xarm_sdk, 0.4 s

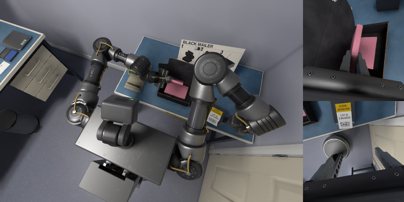R 307 -428 307, 0 0 -100, 0 -100 0, 110. L 511 -45 193, 49 -56 -67, -81 -2 -58, 16. Base. Camera 51 -117 1023, 31 15 -94, 39 -92 -2
right.set_servo_cartesian([307.0, -427.8, 306.7, 179.9, 0.0, 0.1])
right.set_gripper_position(850)
left.set_servo_cartesian([511.5, -45.4, 193.3, -138.9, -27.6, -110.8])
left.set_gripper_position(122)
base.move(0.0, 0.0, 0.0)

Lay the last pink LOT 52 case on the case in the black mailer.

right.set_servo_cartesian([307.0, -428.3, 306.5, 179.9, 0.0, 0.1])
left.set_servo_cartesian([515.4, -61.4, 183.7, -136.8, -26.6, -111.8])
left.set_gripper_position(83)
base.move(0.1, 0.0, 0.0)
